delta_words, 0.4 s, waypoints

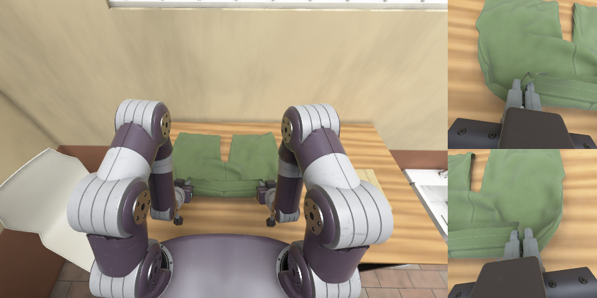R 158 702 350, -7 71 70, 99 -1 11, 9. L -149 702 355, 9 71 70, 99 0 -13, 8. Base. Camera 1603, 0 80 60, 100 0 0

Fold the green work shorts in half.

R up 1 away 1 close 3 L down 1 away 2 tipaway 0 close 3 B500500500
